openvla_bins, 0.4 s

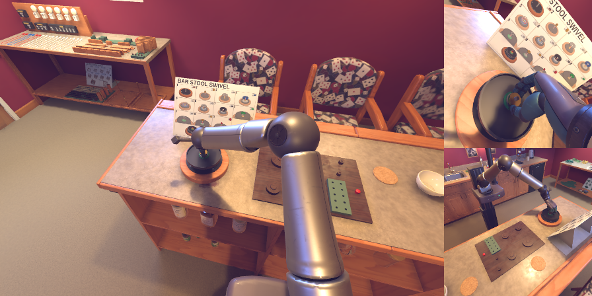R -80 17 924, 0 66 75, 0 -75 66, 25, tips 14 26 124, 24 67 125, 5 65 125, -10 40 60, -21 40 54. Base. Camera 773, 0 -68 -73

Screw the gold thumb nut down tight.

127 128 128 129 182 186 21 129 129 128 128 128 128 128 128 128 128 129 126 128 129 125 128 128 128
